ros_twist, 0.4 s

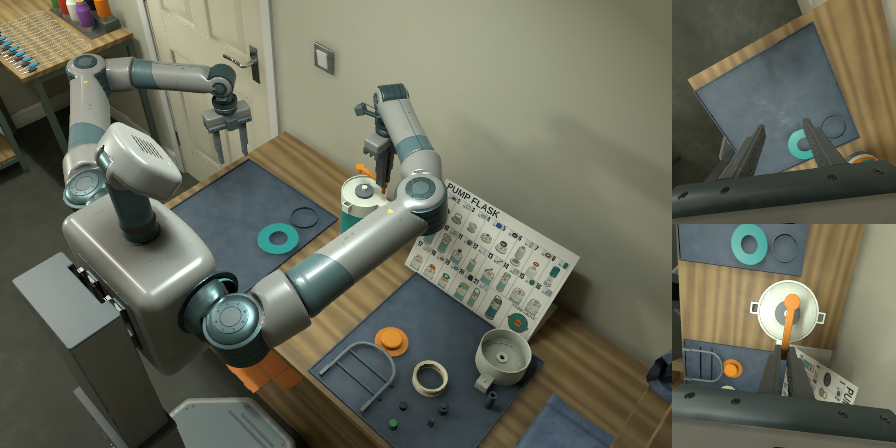R 706 -56 332, 0 0 -100, 100 0 0, 11. L 540 387 257, 0 0 -100, 95 -31 0, 64. Base. Camera -221 -744 1393, 50 46 -73, 69 -72 1

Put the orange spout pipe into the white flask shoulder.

right_twist: {linear: {x: 0.000, y: -0.040, z: -0.053}, angular: {x: 0.00, y: 0.00, z: -0.02}}
right_gripper: {position: 0.000}
left_twist: {linear: {x: 0.000, y: 0.000, z: 0.000}, angular: {x: 0.00, y: 0.00, z: 0.00}}
left_gripper: {position: 0.064}
cmd_vel: {linear: {x: 0.000, y: 0.000}, angular: {z: 0.000}}
